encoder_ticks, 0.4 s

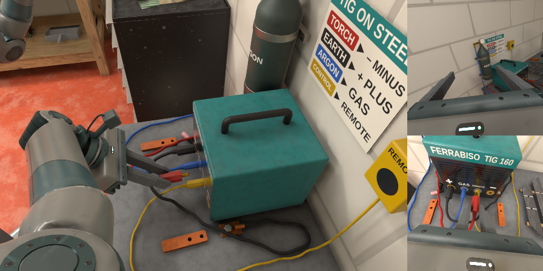R joints 82 17 -119 125 -155 88 119, 554 -30 101, 67 5 -74, 6 -100 -1, 24. L joints -2 33 43 137 -101 67 -19, 512 410 404, 91 -41 -10, -42 -90 -11, 128. Torso joints 835. Camera 590 -384 670, 10 63 -77, 99 -14 1
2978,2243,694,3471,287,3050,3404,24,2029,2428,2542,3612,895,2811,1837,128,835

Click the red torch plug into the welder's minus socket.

2962,2324,651,3450,220,2974,3378,0,2028,2428,2543,3610,896,2810,1835,128,835
